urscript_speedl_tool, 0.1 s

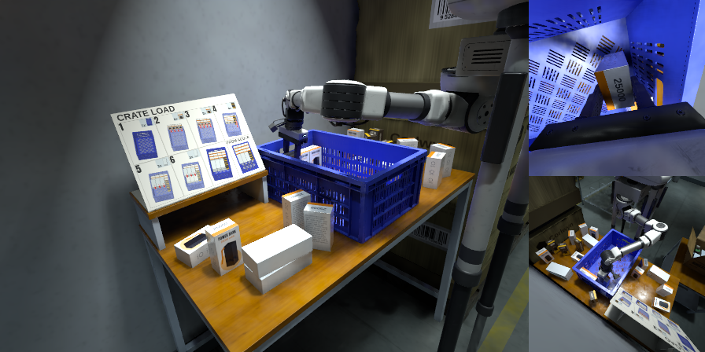R 73 365 1040, -10 99 12, -61 -16 78, 47. Base. Camera 1327, -3 39 92, 100 9 0

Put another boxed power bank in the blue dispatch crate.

speedl(in_tool([-0.029, 0.048, 0.058, 0.00, 0.00, 0.00]), a=5)
rq_move(159)
set_base([0.000, 0.000, 0.00])
